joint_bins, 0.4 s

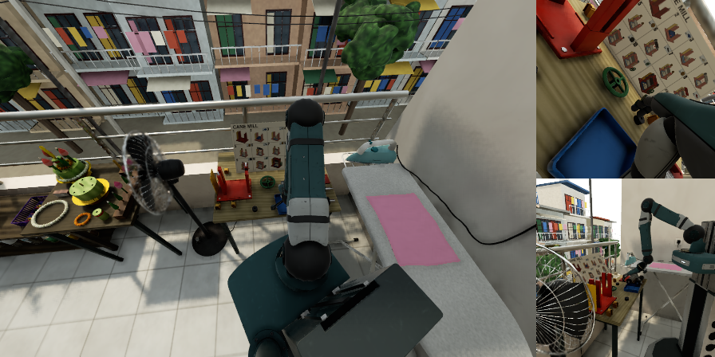R joints 30 53 137 -48 -16, 394 -190 56, -5 -17 -98, 95 -30 0, 96, tips 15 -29 113, 21 121 114, 4 122 116. Torso joints 754. Base. Head -30 53. Camera 4 136 905, 52 -30 -80, -49 -87 0

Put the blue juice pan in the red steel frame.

132 136 123 125 127 255 128 132 130 128 125 130 128 126 128 128 128 128 128 128 128
